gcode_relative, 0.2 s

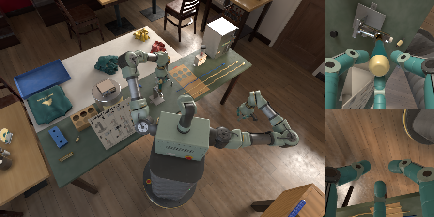R 318 -409 265, 0 0 -100, 0 100 0, 31, tips 0 -24 147, 20 12 147, -20 12 146. L 503 204 299, 0 0 -100, 15 -99 0, 37, tips 0 27 147, 23 -13 147, -23 -13 147. Base. Camera -419 57 1385, 53 7 -85, 17 -98 3

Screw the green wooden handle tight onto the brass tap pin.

T1 G91 G1 X-0.2 Y-0.3 Z-0.1 A0.0 B0.0 C0.0 S30.6
T2 G91 G1 X0.2 Y-0.3 Z0.0 A0.0 B0.0 C0.0 S26.1
T2 M100 (thumb) 0.0 -5.0 0.0
T2 M100 (index) -4.2 2.6 0.8
T2 M100 (middle) 4.0 2.4 0.0
